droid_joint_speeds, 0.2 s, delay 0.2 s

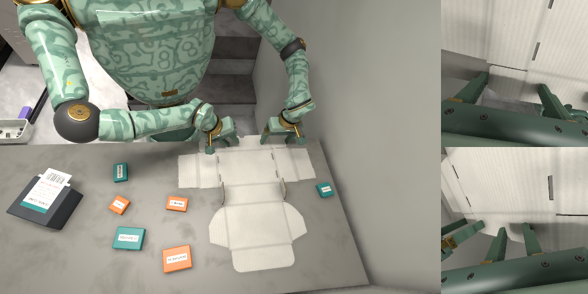R joints 85 2 -111 96 64 -48 140, 384 162 25, 15 55 -82, -21 -79 -57, 29. L joints 32 51 -32 108 99 -119 59, 427 326 15, 0 -5 -100, -27 -96 4, 91. Torso joints 318. Base. Camera 717 -69 685, -43 24 -87, 36 93 8

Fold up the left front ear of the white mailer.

[0.00, 0.00, 0.00, -0.01, 0.01, 0.01, -0.01, 0.73, 0.14, 0.11, 0.05, -0.05, 0.48, -0.03, -0.05, 0.33, 0.000, 0.000, 0.000, 0.00]
